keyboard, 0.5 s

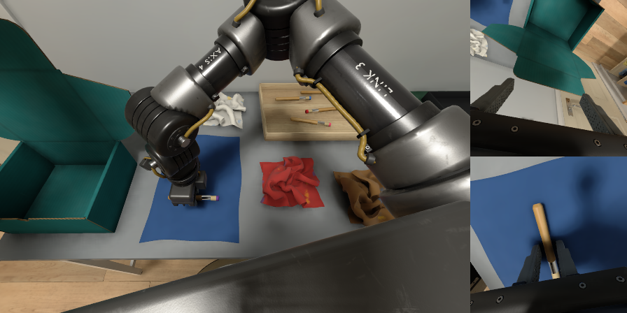R -112 495 214, 0 100 0, 2 0 100, 26. L -380 47 267, -22 91 36, -96 -13 -26, 110. Base. Head -14 55. Camera 513, 0 82 57, 100 0 0

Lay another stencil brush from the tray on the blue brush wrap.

R> d12 r61 w10
